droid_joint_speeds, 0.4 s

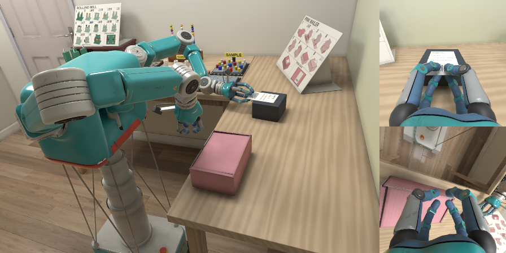R joints 116 53 -100 103 136 -58 -9, 415 -68 152, -14 38 -91, 42 86 29, 20, tips 0 -17 123, 16 0 123, 0 17 123, -17 0 123. L joints 55 82 -83 121 -43 -48 -98, 547 329 78, 97 -23 -7, -11 -70 71, 12, tips 0 13 123, 14 0 123, 0 -12 124, -14 0 123. Torso joints 379. Base. Camera 695 -752 609, -33 79 -52, 94 31 -11

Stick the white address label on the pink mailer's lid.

[0.00, 0.00, 0.00, 0.00, 0.00, 0.00, 0.00, 0.84, 0.000, 0.000, 0.000, 0.000, 0.000, 0.000, 0.000, 0.000, 0.000, 0.000, 0.000, 0.000, 0.00, 0.00, 0.00, -0.01, 0.00, 0.00, 0.00, 1.00, 0.000, -0.015, 0.000, -0.016, 0.000, 0.001, 0.000, 0.016, 0.001, 0.017, 0.000, 0.001, 0.000, 0.000, 0.000, 0.000]
